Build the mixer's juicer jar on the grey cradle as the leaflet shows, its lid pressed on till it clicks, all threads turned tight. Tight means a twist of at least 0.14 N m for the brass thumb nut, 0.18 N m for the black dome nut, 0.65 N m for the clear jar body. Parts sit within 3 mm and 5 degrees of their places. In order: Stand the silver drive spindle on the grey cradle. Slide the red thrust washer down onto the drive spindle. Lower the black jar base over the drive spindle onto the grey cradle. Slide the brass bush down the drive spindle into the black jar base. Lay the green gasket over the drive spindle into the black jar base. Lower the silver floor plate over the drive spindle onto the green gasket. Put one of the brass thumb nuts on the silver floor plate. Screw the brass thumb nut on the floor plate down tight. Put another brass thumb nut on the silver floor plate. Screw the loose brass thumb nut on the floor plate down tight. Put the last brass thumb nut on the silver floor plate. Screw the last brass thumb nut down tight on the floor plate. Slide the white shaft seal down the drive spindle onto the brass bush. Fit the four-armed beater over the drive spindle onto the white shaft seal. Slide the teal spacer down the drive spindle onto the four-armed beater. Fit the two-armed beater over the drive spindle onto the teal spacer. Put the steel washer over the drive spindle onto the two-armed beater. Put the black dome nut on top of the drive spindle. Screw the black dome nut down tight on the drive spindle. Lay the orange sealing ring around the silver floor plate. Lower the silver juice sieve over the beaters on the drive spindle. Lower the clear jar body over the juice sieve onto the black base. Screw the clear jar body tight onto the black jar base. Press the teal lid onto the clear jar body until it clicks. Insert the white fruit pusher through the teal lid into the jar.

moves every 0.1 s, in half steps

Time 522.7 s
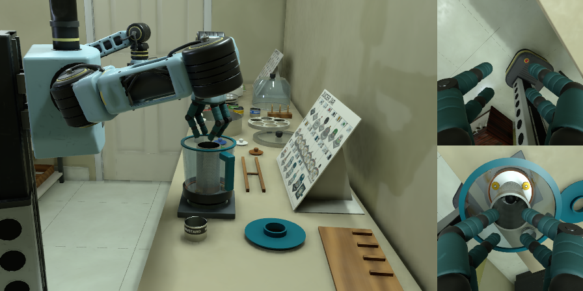C517 R494574518499600500587501450026t518479631i519522631m481521631r481479631e495522441 L434574625500600500573500431042t518529631i519471631m481471631r481529631e363549632

R502502504500478498500
R500500502500488498500
hold
hold
hold
Rt500499501i500500501m500501501r500499500
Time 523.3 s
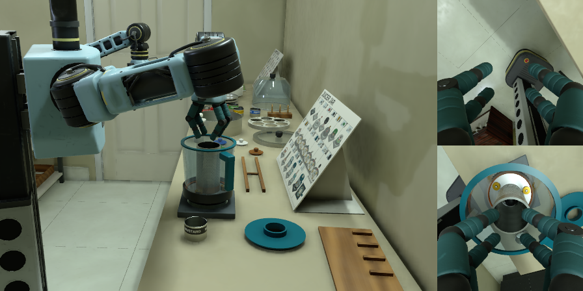C517 R494575519500600500591500459026t518479631i519522631m481521631r481479631e496523442 L434574625500600500573500431042t518529631i519471631m481471631r481529631e363549632

Rt500488503i500511503m500512503r500489502
Rt500467502i500536502m500537502r500464501
Rt500442491i500555493m500555493r500443492
Rt500443483i500561481m500560481r500442483
Rt500459480i500544479m500544479r500456479
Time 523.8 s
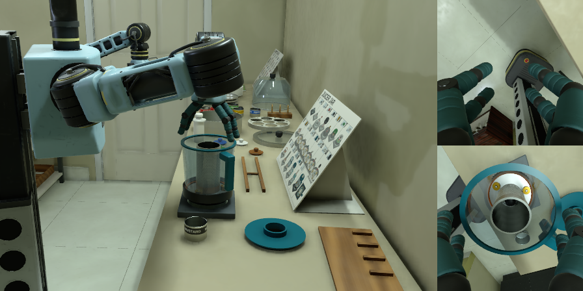C517 R494575519500600500591500459112t518425627i519570629m481570629r481430629e496523442 L434574625500600500573500431042t518529631i519471631m481471631r481529631e363549632

Rt500481486
hold
hold
R500518498t500505504i500496503m500496503r500504503
R500536496
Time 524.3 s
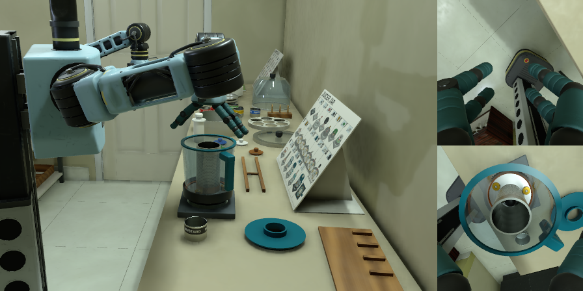C517 R494576519500600500591500459112t518409615i519592615m481592615r481408615e496523442 L434574625500600500573500431042t518529631i519471631m481471631r481529631e363549632

R500552496
R498556496m500498501
R498550496i500501499m500501499
R498542498500506500500t500505504i500494505m500494505r500509507
R498528498500546500500t500501500i500499500m500498501r500502501e502504500
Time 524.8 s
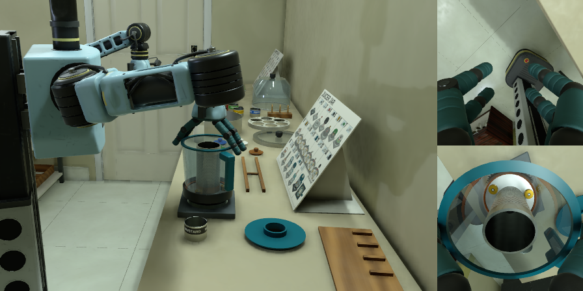C517 R494586519500600500590500457112t518413619i519588618m481588618r481413619e497527442 L434574625500600500573500431042t518529631i519471631m481471631r481529631e363549632

R498516498502590500500t500504502i500493504m500492505r500508505e498494500
R500512498500626500500t500501501i500497502m500496502r500504503
R500510498500642500500i500496503m500496503
R500508498500646500500
R500508496500648500500t500503502m500497503
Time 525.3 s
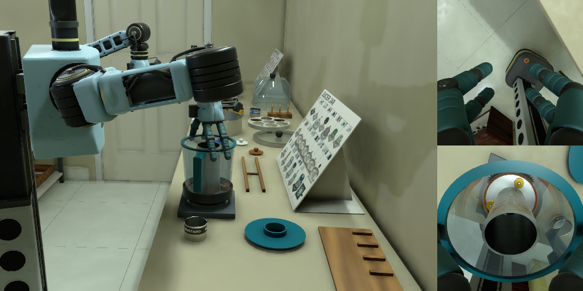C517 R494587519500600500525500403112t518412618i519589617m481588617r481412618e496526442 L433574625500600500573500431042t518529631i519471631m481471631r481529631e363549632

R500508496500648500500e498488504
R500508496500650500500e496482504
R500508496500650500500t500502501m500495503
R498508496500650500500m500495504
R498508496500648500500
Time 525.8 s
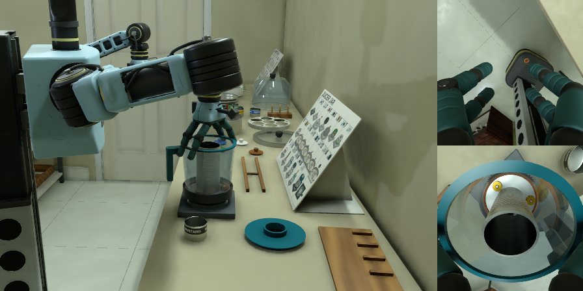C517 R494587519500600500429501430112t518413618i519589617m481589617r481412618e496523442 L434574625500600500573500431042t518529631i519471631m481471631r481529631e363549632

R498508496500648500500
R500508496500648500500e496482506
R498508496500650500500t500500501i500497503m500497503r500503502e496482506
R498508496500650500500i500497502m500497502e494478506
R498508498500650500500
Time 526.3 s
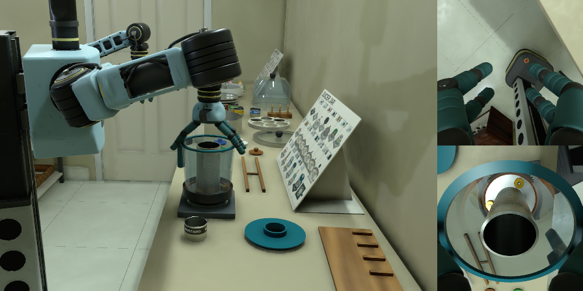C517 R494587519501600500403500526112t518411617i519589617m481589617r481411617e495519443 L433574625500600500573500431042t518529631i519471631m481471631r481529631e363549632

R500508496500648500500t500503502i500495503m500495503r500505503
R500504496500640500500t500503502i500497503m500497503r500504503
R498484496500600500500t500501501i500500501m500499501r500501501
R498464496500548500500t500498499i500502499m500502499r500498499
R498462498500488500500t500496497i500503497m500503497r500496497
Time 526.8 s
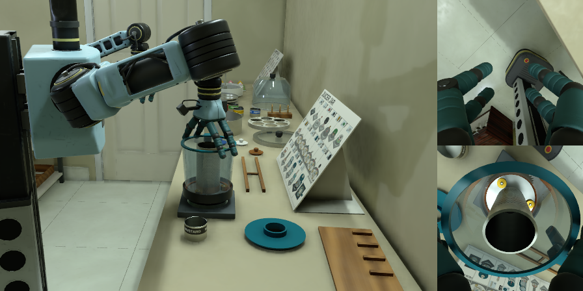C517 R494584518500600500444501583112t518410617i519589617m481589617r481411617e493516443 L434574625500600500573500431042t518529631i519471631m481471631r481529631e363549632

R498472498500440500500i500505496m500504497r500494496 L500498496500502500500t500499500i500502500m500501500r500499500
R498486498500400500500t500497497i500504496m500504497r500495496 L508502488502512496500i500501500
R500496498500372500500t500498498e506514498 L523508477506526494500
R500498498500358500500t500498498m500502498 L539514463510544488500m500501500
R500500496500352500500i500501499m500501499 L553520449512560484500
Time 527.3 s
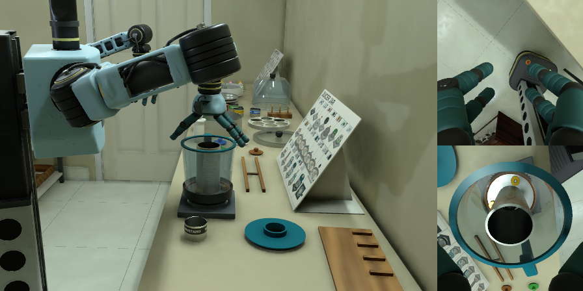C517 R494582519500600500402500522112t518406613i519592615m481594613r481406613e494517443 L438576621504600503561500421040t518528631i519472631m481471631r481528631e365548632

R498500496500350500500 L565524440513574478500
R498500498500350500500 L576526432511586474500
R498500498500350500500e506518500 L582530428509592470500
R498500498500350500500 L584530426505596468500
R498500498500350500500 L584530424501596466500
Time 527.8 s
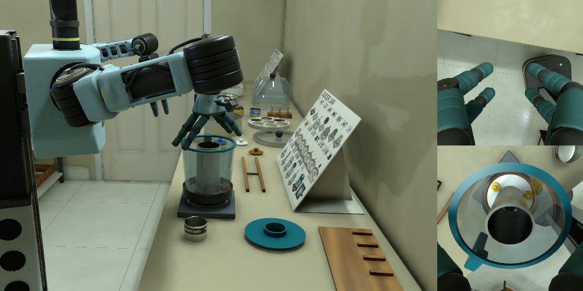C517 R494582518500600500433500425112t518406613i519593614m481594613r481406613e495521442 L454582608523597501505500400040t518528631i519472631m481472631r481528631e371544635

R498498498500350500500t500506504i500495503m500495504r500506504 L586530426497596466500
R498500498500350500500e504514500 L586530426491596468500
R500500498500350500500m500495503 L588532428487596468500
R500500498500350500500m500498501r500502501 L588532428483596470500
R498500498500354500500i500502499m500499500 L588532430481596472500
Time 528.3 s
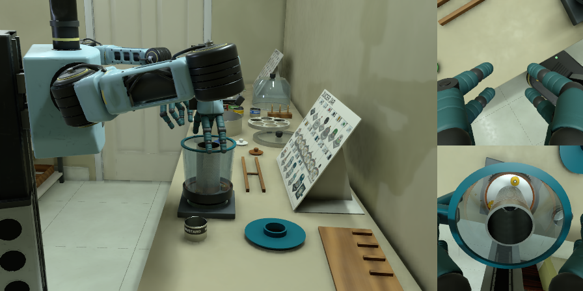C517 R494582519500600500532500405112t518414619i519586619m481589617r481412617e496525442 L472588593534590474441499419040t518528631i519472631m481472631r481528631e382540638

R498504498502374500500 L590532430477596473500e606474507
R498512496500402500500 L592532430475596475500
R500526498502440500500 L594532432472594479500
R500538498500474500500 L592532432472592483500
R500534498500518500500e502508500 L582532430472580487500
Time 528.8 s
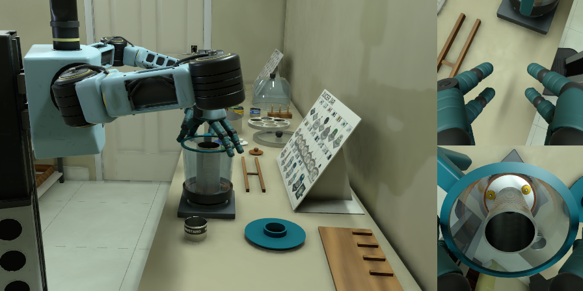C517 R494586519500600500576500435112t518414619i519589617m481588618r481412617e497529442 L490595579515579441404498473040t518528631i519472631m481472631r481528631e408536638

R498522498500552500500e500498500 L568534430474568491500
R498512496500578500500t500498499e500498500 L556536429478558493500e615574449
R498510496500602500500e500496500 L544550421482550496500e593622442
R498510496500624500500i500498501e500494502 L534566409484542498500e576664426
R498508498500638500500t501500500e498490502 L518576406488528500500e552654425
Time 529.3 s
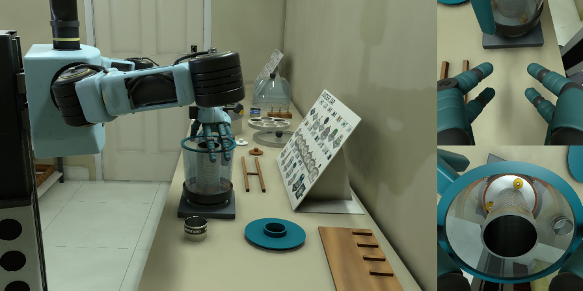C517 R494587519500600500533500406112t518410617i519589617m481589617r481411617e497528442 L500603565493571430401500510040t518528631i519472631m481472631r481528631e431553627

R498508498500646500500 L504576414
R498508498500648500500 L494566430
R498508498500650500500t500501501r500502501 L491550446
R498508498500648500500 L493534462500500500500
R498508498500648500500t500502501m500499500e498488504 L495522474
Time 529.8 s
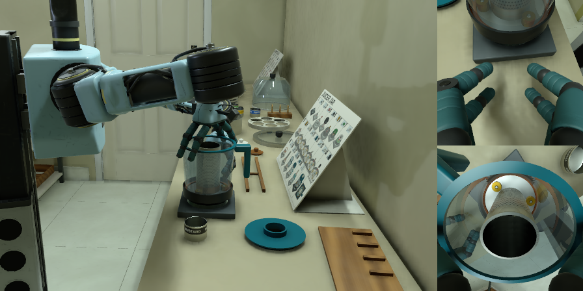C517 R494588518500600500429500430112t519410616i519588617m481589617r481411617e497526442 L499616551488568428401500516040t518528631i519472631m481472631r481528631e435568619

R500510498500644500500r500502501e498486504 L495512470
R500512498500640500500e498486504 L493506460
R500514498500628500500t500501501 L491502450
R500516498500616502500 L491500450
R500516498500602502500 L493500456
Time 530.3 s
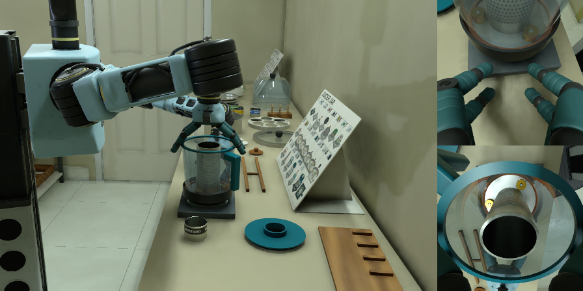C517 R494588519500600501401500513112t519411617i519588617m481588618r481412617e496523442 L498617542488568428401500516040t518528631i519472631m481472631r481528631e437569616

R500516498500592500500t499502501m500501500 L495500464
R500516498498582500500 L497500474
R500516498500572502500i500499501 L496500480
R498516498500562502500
R498516498500554502500i500497502m500496503
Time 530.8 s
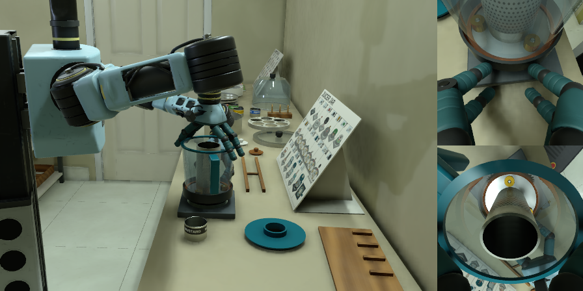C517 R494588519501600500420501560112t518412618i519590616m481591615r481412617e496522442 L498617540488568428401500516043t518529631i519470631m481472631r481528631e437570615

R498514498500544502500e500496506 Lt501499500i500502500
R498514498500536502500i500496503m500495503
R498514498502528502500i500496503m500495503 Li500503500
R498514498502522502500m500495503 Lt502498500
R498514498500516502500t501501501i500496503 Lt501498500i500505499m500503500r500496499
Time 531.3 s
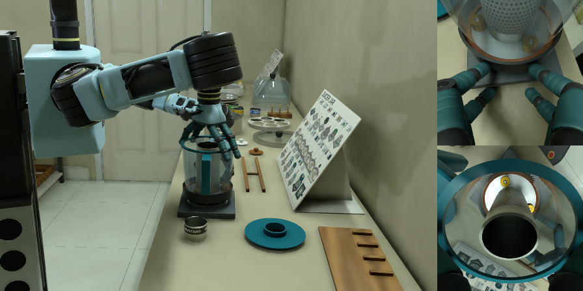C517 R494588519501600500433501575112t518412617i519590617m481588617r481412617e495520443 L497617539488568428401500516045t518529631i519468632m481472631r481528631e438570615

R498514496500512502500i500495503 Lt501495499i500510498m500508498r500491498
Lt501494499i500511498m500509498r500491498
hold
Rt500503502
Rt500504503r500502502 Lt501496500i500510498m500500501r500499500
Lt501497500i500508499m500497501r500502501
Rt500504503r500503502 Lt501498500i500506499m500496501r500504501
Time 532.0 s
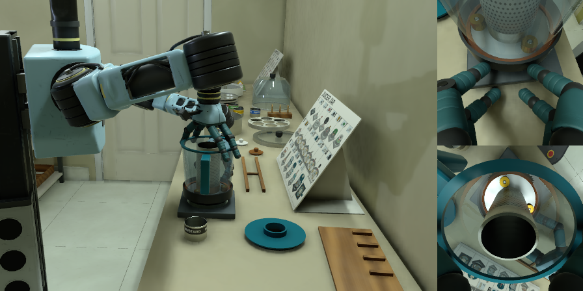C517 R494588519501600500435501576112t519410616i519587618m481587618r481409616e495520443 L497617539488568428401500516044t518528630i519468631m481480630r481520630e438570615

R500514496500508502500t500505503m500498501r500505503 Lt501499500i500504499m500495501r500505501
R500514496500514502500i500498501 Lt501500501m500496501r500505501
R500514496500520500500t501505503r500505503 Li500503500m500496501
R498516496502522500500t501505503m500499501 Li500505500m500499500r500501500
R498516496502520500500 Lt501497499i500508499m500502499r500498499
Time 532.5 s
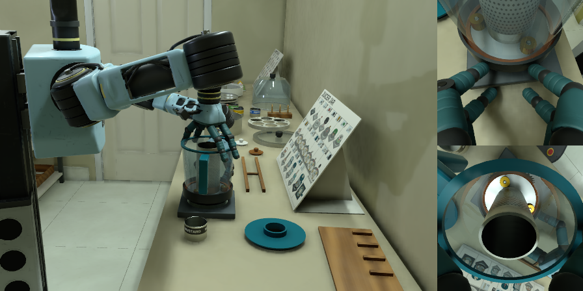C517 R494588519501600500439501579112t519412617i519588618m481588617r481412617e495520443 L497617539488568428401500517046t517529631i519467631m481474631r481525631e438570615

R498516496502516502500 Lt501495499i500511498m500505498r500495498
Lm500505499r500495499
Rr500503502 Lt501495500i500512498m500504499r500496499
Rm500496502 Lt501495500m500503500
Li500509499m500500501r500501500
Rt500504502m500496502 L496500484t501497500i500507499m500498501r500503501
